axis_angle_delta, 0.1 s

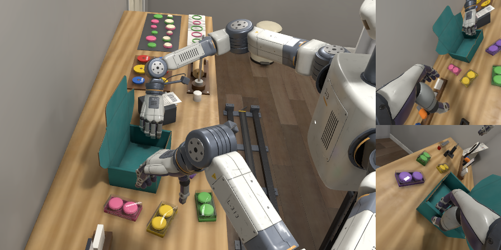R 582 -231 66, 0 -2 -100, -2 100 -2, 10, tips 16 31 124, 21 57 126, 4 55 125, -12 52 120, -27 52 109. L 527 192 262, 1 3 -100, -80 60 1, 74, tips 15 -2 124, 21 -91 125, 4 -92 125, -12 -92 122, -28 -94 108. Camera 510 754 893, -3 -78 -62, -100 -2 7

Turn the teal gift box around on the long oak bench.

right position: 0.0 0.0 0.8; gripper: 3.8; thumb: -0.1 -1.6 -0.1; index: 0.0 1.7 -0.1; middle: 0.0 1.8 0.0; ring: 0.0 2.2 0.1; little: -0.1 2.2 0.0
left position: 2.2 -2.3 -1.8; rotation: 0.14 -0.08 -0.99 9.6; gripper: 7.5; thumb: 0.0 0.0 0.0; index: 0.0 0.0 0.0; middle: 0.0 0.0 0.0; ring: 0.0 0.0 0.0; little: 0.0 0.0 0.0
